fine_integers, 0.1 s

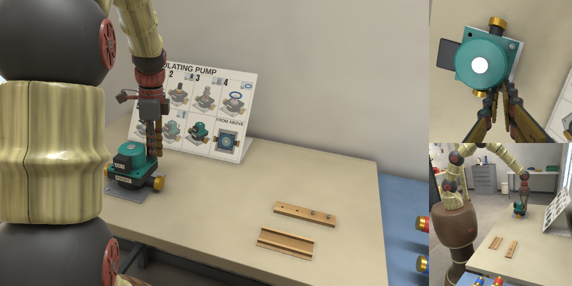R 531 360 97, 0 1 -100, 83 56 1, 8. Base. Camera -78 -267 618, 72 49 -49, 58 -81 4
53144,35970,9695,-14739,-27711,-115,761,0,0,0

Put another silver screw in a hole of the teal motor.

53119,35897,9605,-14736,-27713,-106,2261,-2,-5,-1
